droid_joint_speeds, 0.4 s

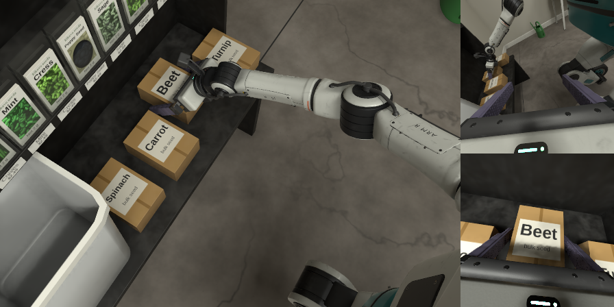R joints 56 28 -69 36 -119 27 11, 736 -357 25, 66 1 -75, 1 -100 0, 128. L joints -5 51 -10 134 94 -66 111, 299 84 225, 5 -85 -52, -95 12 -28, 128. Torso joints 88. Camera 326 72 992, 17 -34 -92, -85 -52 3

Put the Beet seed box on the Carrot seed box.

[0.00, -0.01, 0.01, -0.02, 0.02, 0.00, -0.03, 0.23, 0.00, 0.00, 0.00, 0.00, 0.00, 0.00, 0.00, 0.00, 0.000]
